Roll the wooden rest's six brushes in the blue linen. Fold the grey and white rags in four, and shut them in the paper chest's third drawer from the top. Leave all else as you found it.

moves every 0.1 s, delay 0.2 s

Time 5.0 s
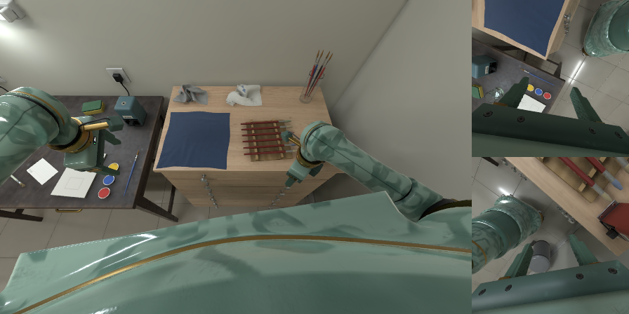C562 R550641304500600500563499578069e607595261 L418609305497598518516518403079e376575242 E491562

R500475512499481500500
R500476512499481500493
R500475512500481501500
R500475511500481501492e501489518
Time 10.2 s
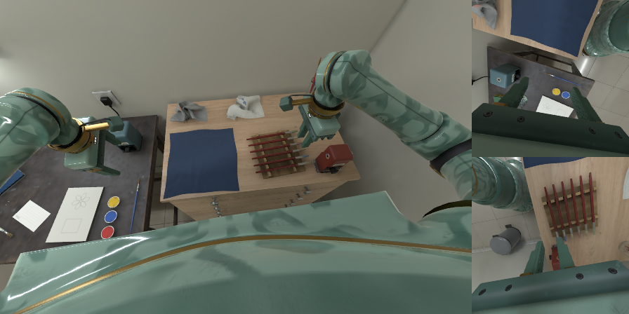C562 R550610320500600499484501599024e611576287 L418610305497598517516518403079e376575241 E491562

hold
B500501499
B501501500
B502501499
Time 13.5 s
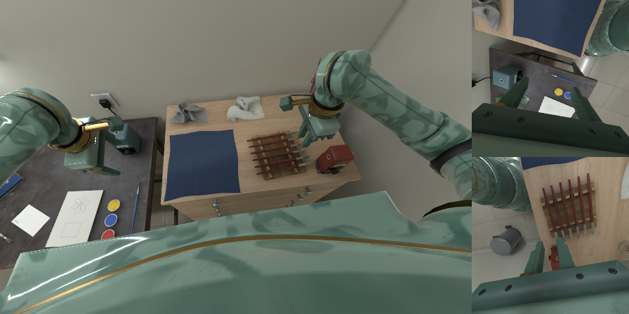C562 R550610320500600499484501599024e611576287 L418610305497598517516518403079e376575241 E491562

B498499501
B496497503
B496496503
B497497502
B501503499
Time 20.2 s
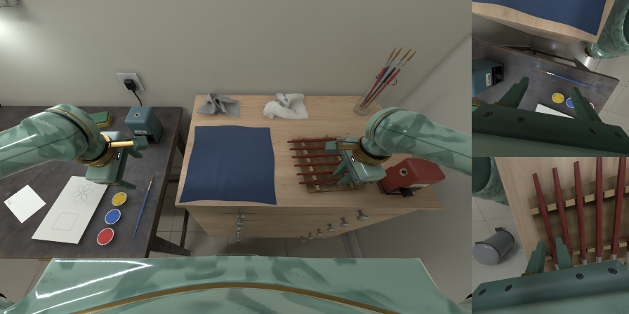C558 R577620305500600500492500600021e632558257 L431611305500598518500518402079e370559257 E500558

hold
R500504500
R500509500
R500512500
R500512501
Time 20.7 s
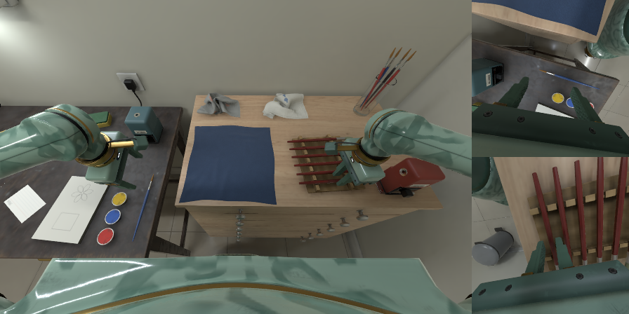C558 R577622305500600500492500600021e631558257 L431611305500598518500518402079e370559257 E500558

R500512501
R500511500
R501507500
hold
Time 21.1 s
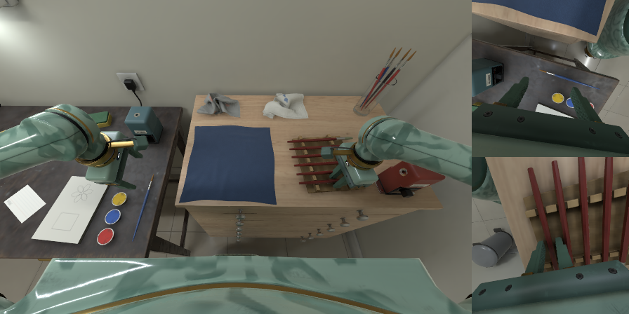C558 R577627305500600500492500600021e631560257 L431611305500598518500518402079e370559257 E500558

hold
R499499499500500500497
hold
hold
R500500500500500500497
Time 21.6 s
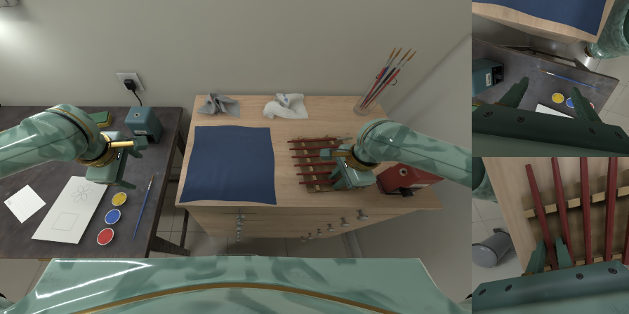C558 R577628305500600500493500600021e630561257 L431611305500598518500518402079e370559257 E500558

hold
R500500500500500500497
hold
R500499499500500500497
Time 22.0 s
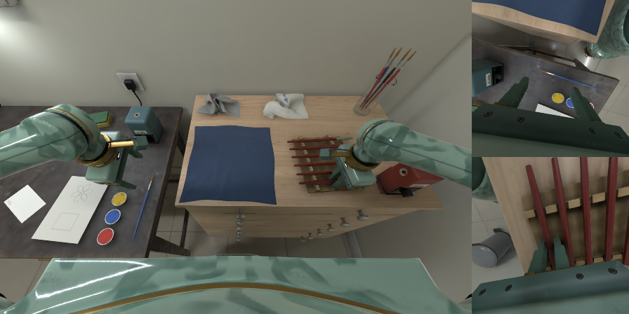C558 R577628305500600500492500600015e630561257 L431611305500598518500518402079e370559257 E500558

hold
hold
hold
R500500500500500500497
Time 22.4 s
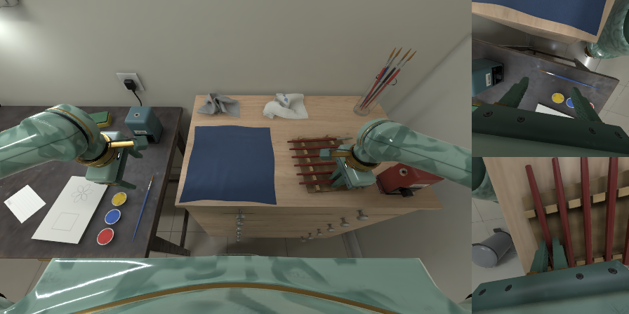C558 R577628305500600500493500600010e630561257 L431611305500598518500518402079e370559257 E500558

R500500500500500500506
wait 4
R500493500
R499487500
R498483500
R498484500
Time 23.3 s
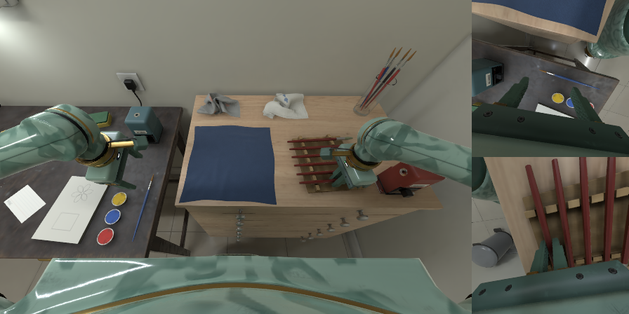C558 R577627305500600500492500600010e630561257 L431611305500598518500518402079e370559257 E500558

R499490500
hold
R500500499
hold
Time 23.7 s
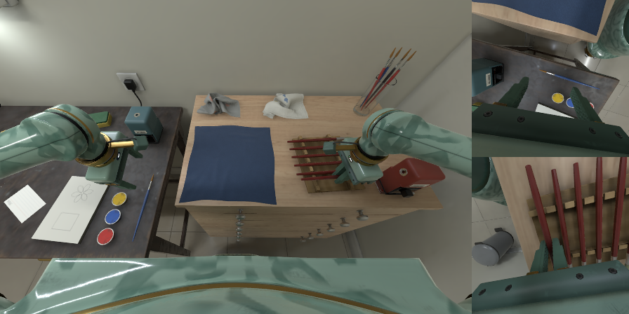C558 R577622305500600500492500600010e631558258 L431611305500598518500518402079e370559257 E500558

R498500500
R485499506500501500500
R471498512
R463498516500501500500
R462498516500501500500
R462498516
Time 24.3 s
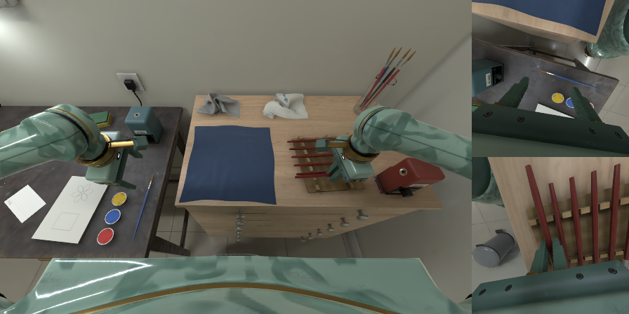C558 R571621308500600500493500600010e627561263 L431611305500598518500518402079e370559257 E500558

R462498516501501500500
R462498516501502500500
R462497515
R463497515500501501500
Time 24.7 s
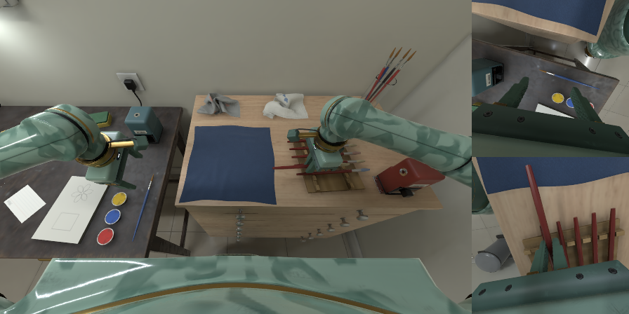C558 R555621314500600500495500600010e616567277 L431611305500598518500518402079e370559257 E500558

R463498516500501501500
R463500518
R463502519501501500500
R463503519
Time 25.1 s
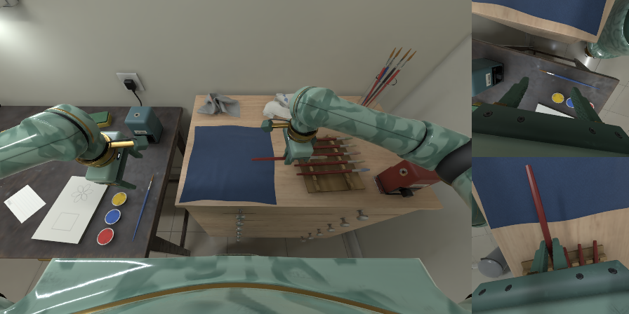C558 R539620321500600499497501600010e603568288 L431611305500598518500518402079e370559257 E500558

R463503519501501500500
R464503520e461505513
R464503520500501501500
R463503520500501501500
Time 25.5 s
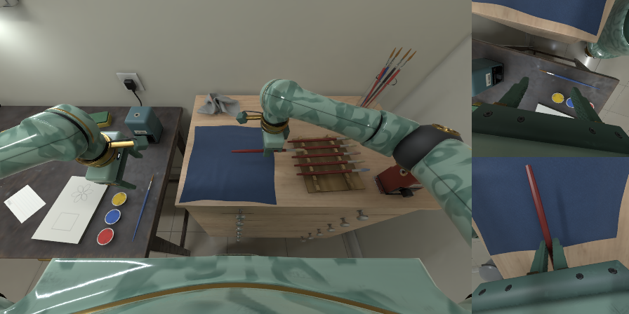C558 R523621329500600500498500600010e588569296 L431611305500598518500518402079e370559257 E500558

R463503520501501500500
R463503520501501500500
R465504519501501501500
R476507513
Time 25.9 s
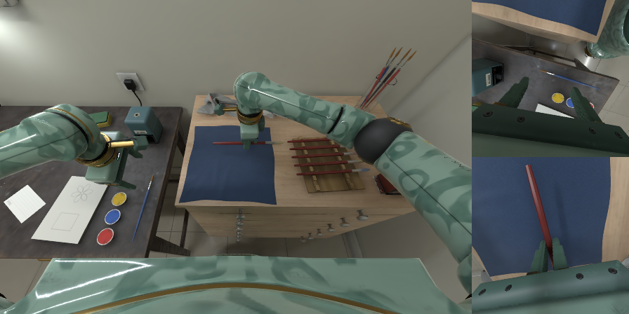C558 R508623338500600499500501600010e570570301 L431611305500598518500518402079e370559257 E500558

R487510505
R493512500
R494512499
R497508500
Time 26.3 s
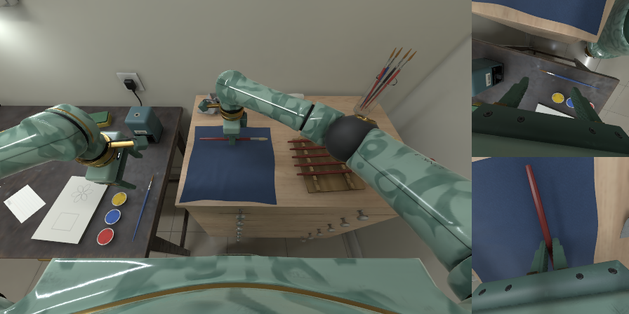C558 R497626343500600499500501600010e557569301 L431611305500598518500518402079e370559257 E500558

R499503500
hold
hold
hold
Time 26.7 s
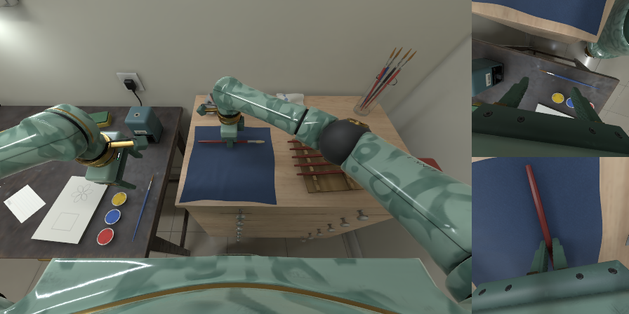C558 R496629343500600500501500600010e554571300 L431611305500598518500518402079e370559257 E500558

R501501499
R501503499
R501504500
R501504500
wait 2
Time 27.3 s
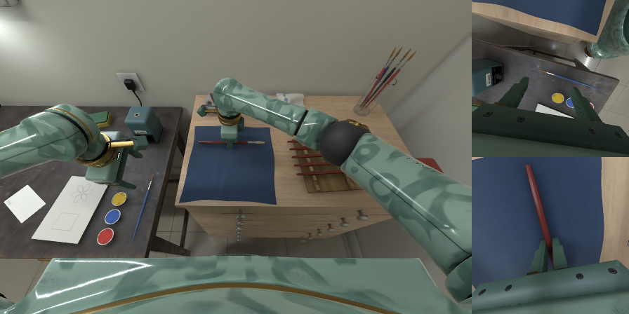C558 R496630343499600500501500600010e554571300 L431611305500598518500518402079e370559257 E500558

R501503500500500500510
hold
hold
hold
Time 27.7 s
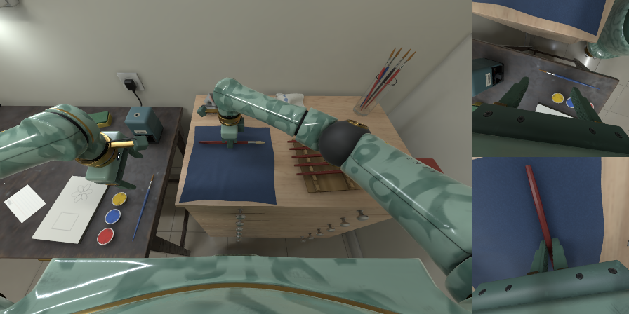C558 R496630343499600500500500600020e555571300 L431611305500598518500518402079e370559257 E500558

hold
R501497500
R501490500
R501484500
R501484499
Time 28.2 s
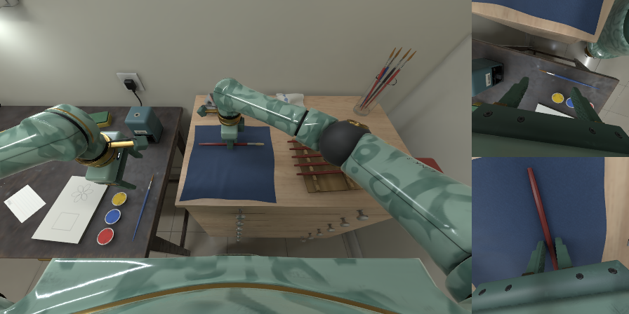C558 R496630343500600500500500600020e555571300 L431611305500598518500518402079e370559257 E500558

R501490499
R500496500
hold
hold
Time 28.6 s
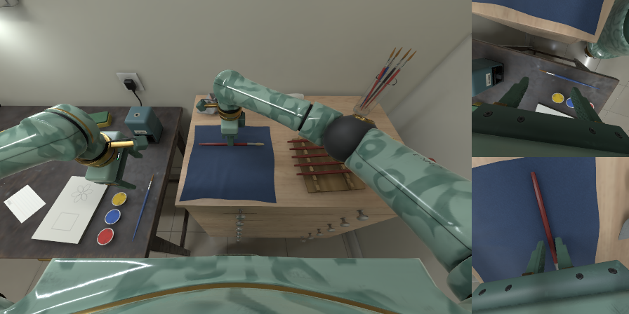C558 R496624343499600500501500600020e556569302 L431611305500598518500518402079e370559257 E500558

R516498494
R532496489
R541496486500499500500
R540496486
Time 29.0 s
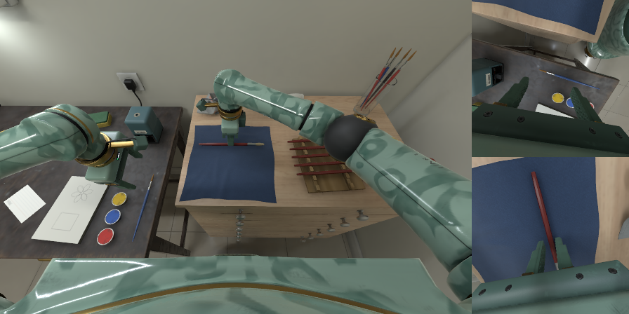C558 R498624342500600500500500600020e559569301 L431611305500598518500518402079e370559257 E500558

R540496486499499499500
R540496486499499499500
R540496486
R540496486499499500500
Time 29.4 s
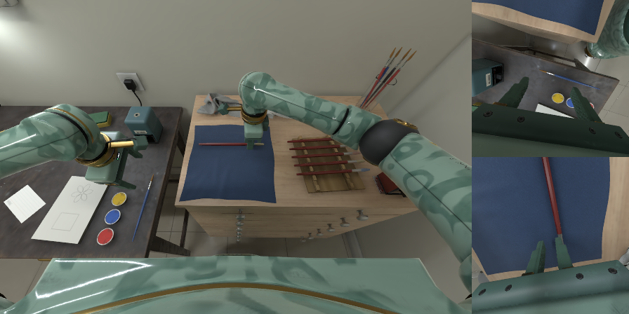C558 R515622337500600501499499600020e577570299 L431611305500598518500518402079e370559257 E500558

R541495486
R540496486499499500500e536499482
R538497485500499500500
R537499484
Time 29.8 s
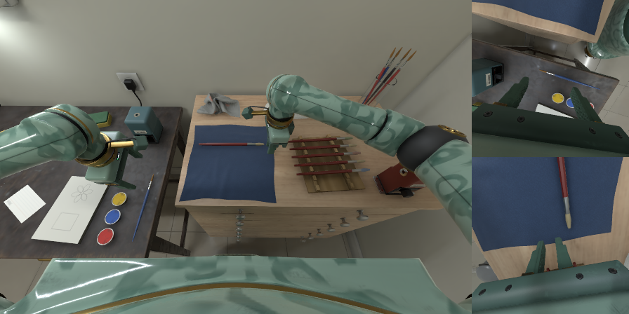C558 R531620331500600500498500600020e594569294 L431611305500598518500518402079e370559257 E500558

R536500484500499500500
R535501484499498499500
R535500484
R535500484499499500500
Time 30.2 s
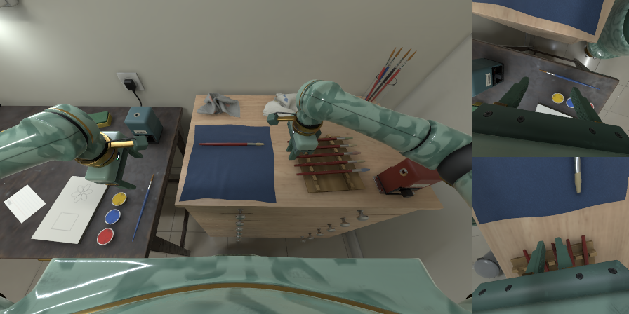C558 R547620325499600501497499600020e608568285 L431611305500598518500518402079e370559257 E500558

R536500484500499500500
R535501484500498500500
R535500485
R534501485
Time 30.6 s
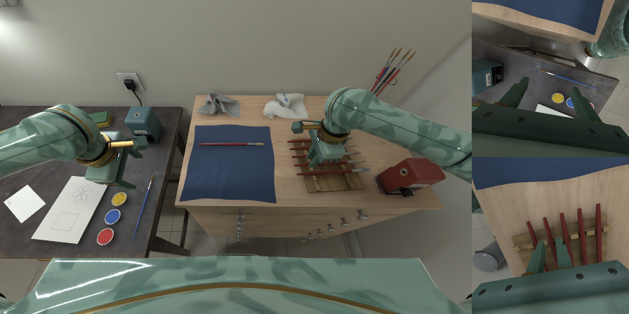C558 R562620318500600500495500600020e619565274 L431611305500598518500518402079e370559257 E500558

R526505490
R516508496
R507507500
hold
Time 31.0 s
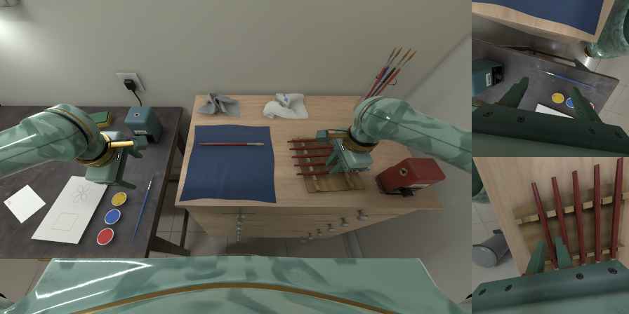C558 R575621313500600500493500600020e628561263 L431611305500598518500518402079e370559257 E500558

hold
hold
R500504499
R500508499
R500511500
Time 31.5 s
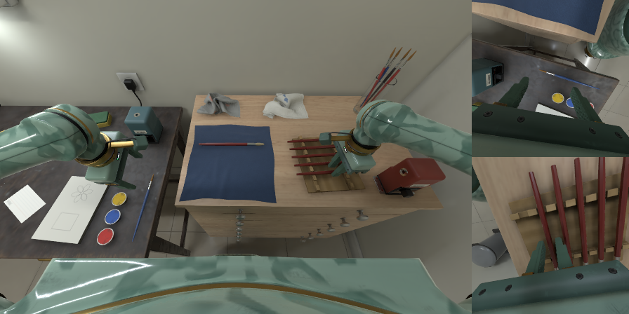C558 R577623313500600500493500600020e628561262 L431611305500598518500518402079e370559257 E500558

R500510500500499500500
R500506500
hold
hold
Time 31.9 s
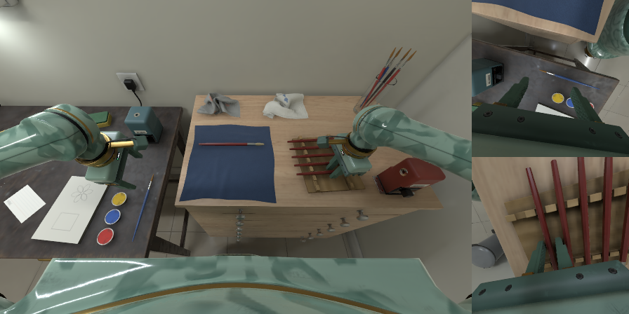C558 R577627313500600500493500600020e628563262 L431611305500598518500518402079e370559257 E500558

R500500499500500500497
hold
R500500499500500500497
R500499500
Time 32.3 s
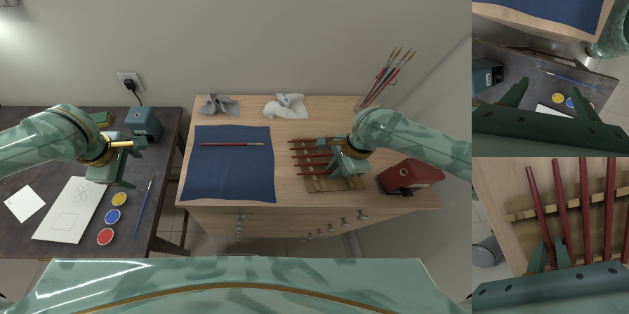C558 R577627313500600500492500600017e628563262 L431611305500598518500518402079e370559257 E500558

R500499500500500500497
hold
R500500500500500500497
hold
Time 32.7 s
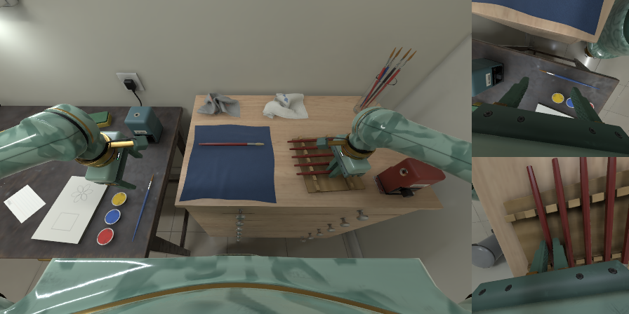C558 R577627313500600500492500600011e628563262 L431611305500598518500518402079e370559257 E500558

hold
hold
R499493500
R498487500
R498484499
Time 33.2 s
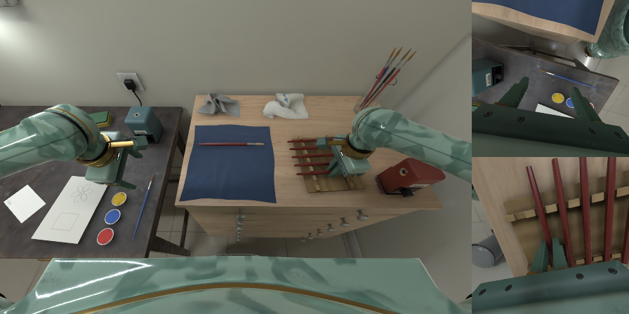C558 R577627313500600500492500600010e628563262 L431611305500598518500518402079e370559257 E500558

R496485500
R484490505500501500500
R471495510
R464498513500501500500
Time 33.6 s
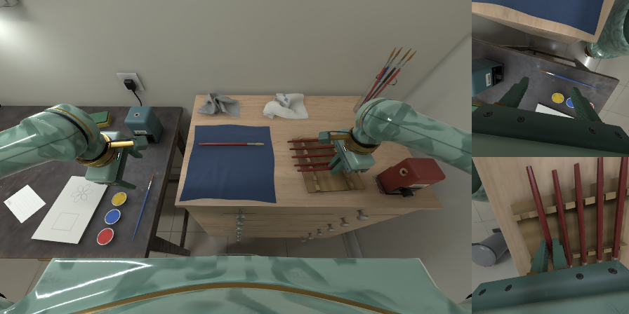C558 R575621313500600500493500600010e628561263 L431611305500598518500518402079e370559257 E500558

R463498514500501500500
R463498513500501500500
R463498513501502500500e473510526
R463498512e472509524
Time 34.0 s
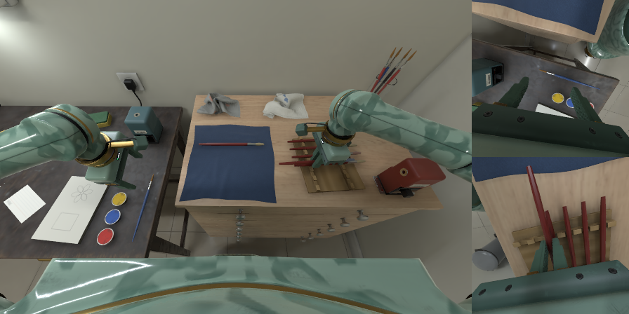C558 R560620319500600499494501600010e620565274 L431611305500598518500518402079e370559257 E500558

R463498512500501500500e471507524
R463497513500501500500
R463498513
R463499513501501501500
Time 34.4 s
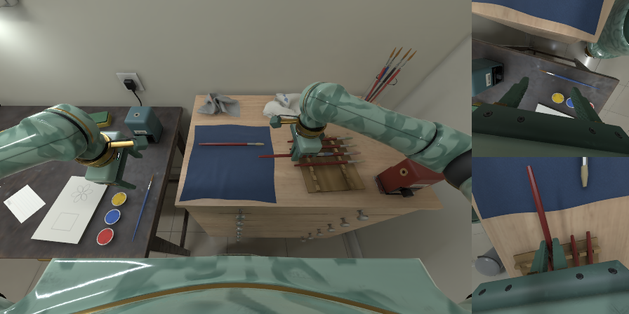C558 R545619324500600499496501600010e608568285 L431611305500598518500518402079e370559257 E500558

R464501512
R464501512500501500500
R463501512500501500500
R463501512
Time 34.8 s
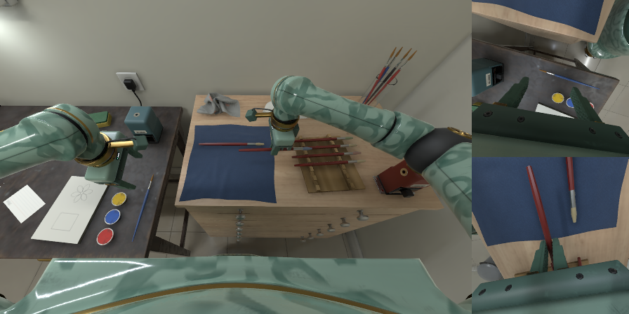C558 R529619329500600500498500600010e595569293 L431610305500598518500518402079e370559257 E500558

R463501512501501500500
R463501513
R463501513501501501500
R464501512500501501500
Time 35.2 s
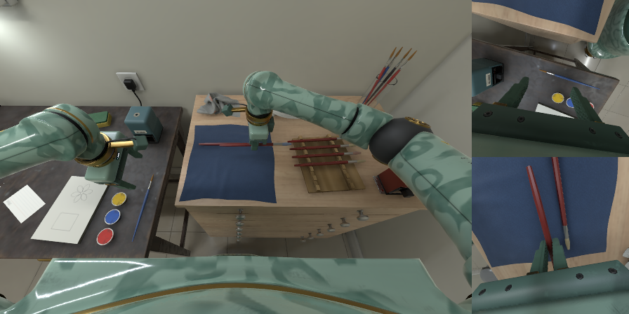C558 R514620335501600500499500600010e579569299 L431610305500598518500518402079e370559257 E500558

R466501511
R476504507501501500500
R487508503
R494510501
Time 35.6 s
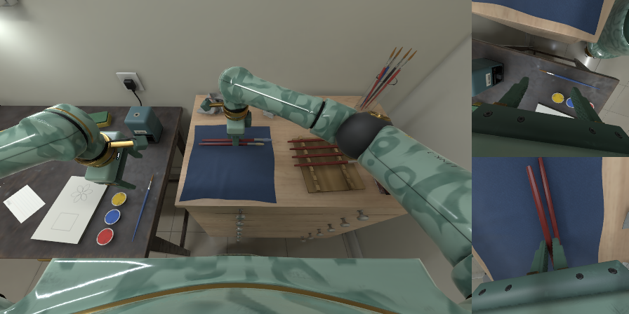C558 R498621340500600499500501600010e560568302 L431610305500598518500518402079e370559257 E500558

R496510500
R497506499
hold
hold
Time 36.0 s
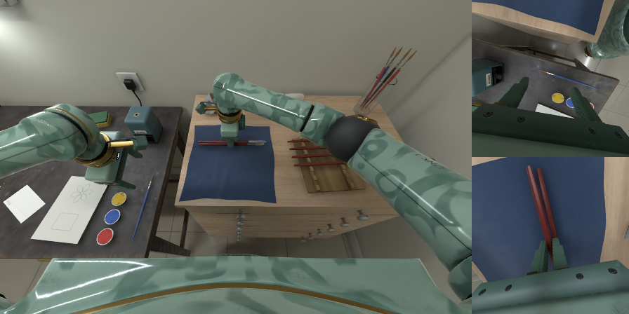C558 R496625340500600500501500600010e558569301 L431610305500598518500518402079e370559257 E500558

hold
hold
R500502500
R500505500
hold
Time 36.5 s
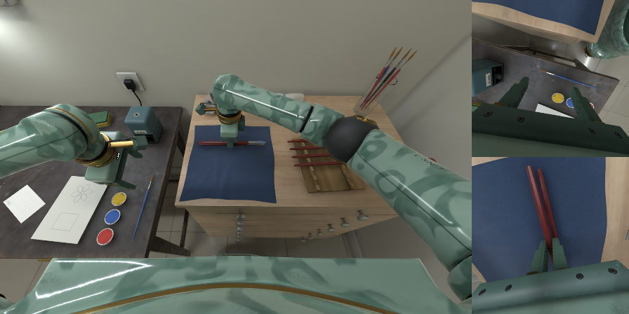C558 R496625340500600500501500600010e557569301 L431610305500598518500518402079e370559257 E500558

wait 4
R500499499
hold
hold
hold
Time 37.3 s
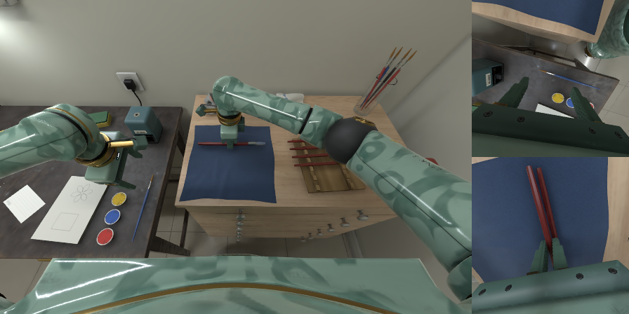C558 R496626340500600500501500600010e557570301 L431610305500598518500518402079e370559257 E500558

R501499500500500500503
hold
R500499500500500500508
R500500499
hold
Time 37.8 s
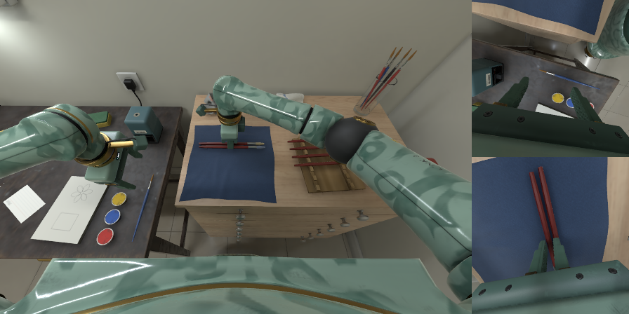C558 R496626340500600500501500600021e557570301 L431610305500598518500518402079e370559257 E500558

hold
R500497500
R500493500
R500489500e501498500
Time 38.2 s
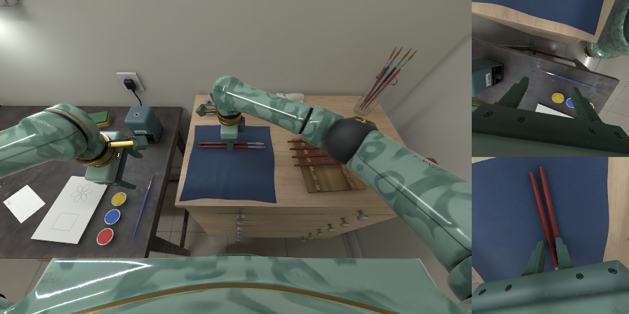C558 R496626340500600500501500600021e557570301 L431610305500598518500518402079e370559257 E500558

R500489500
R500492499
hold
R501498500
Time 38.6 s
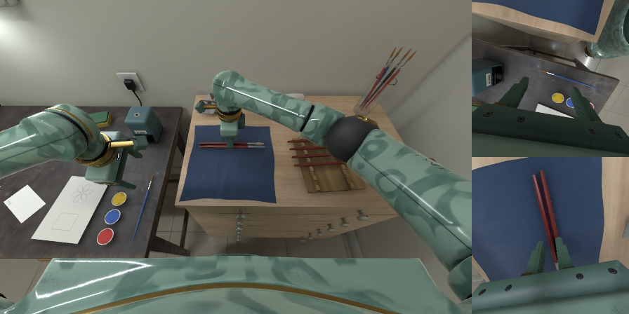C558 R496623340500600500501500600021e557569301 L431611305500598518500518402079e370559257 E500558

hold
hold
R516499495
R532497492500499500500
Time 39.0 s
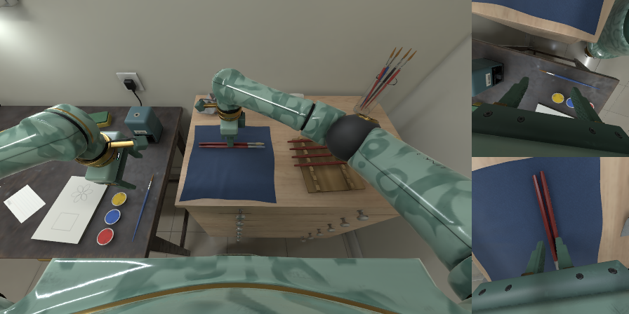C558 R496622340500600500501500600021e558569302 L431611305500598518500518402079e370559257 E500558

R540496490
R540496490
R540496490499499500500
R540496490
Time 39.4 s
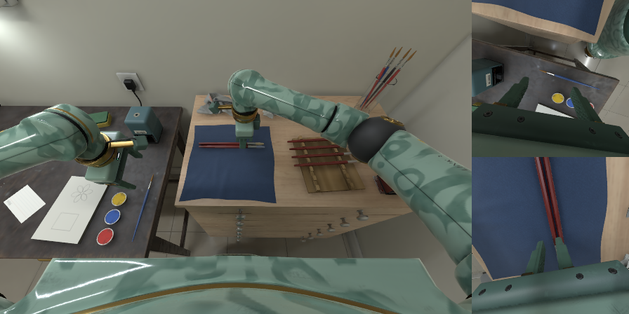C558 R508621337500600500500500600021e569569301 L431611305500598518500518402079e370559257 E500558

R540496490500499500500
R540496490500499500500
R540496490
R540496490499499500500
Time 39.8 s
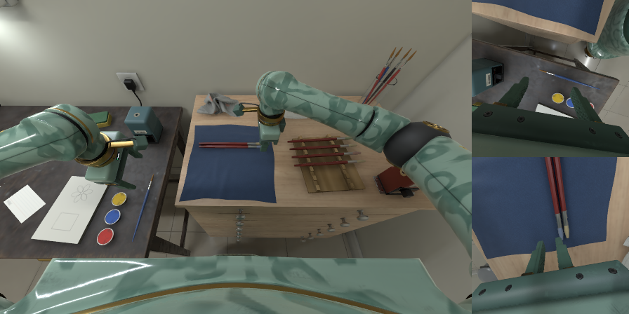C558 R525619333499600501499499600021e586569297 L431611305500598518500518402079e370559257 E500558

R541498490499498500500e533499481
R542500489e533500478
R543502488500499499500e533499475
R543501488500498499500
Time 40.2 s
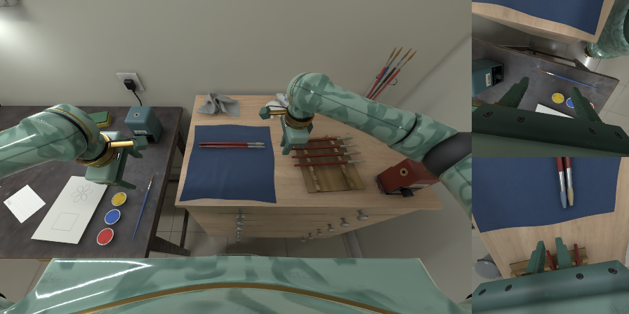C558 R542618329499600500497500600021e601568290 L431611305500598518500518402079e370559257 E500558

R543501488
R544501488
R544501488500498500500
R541502489
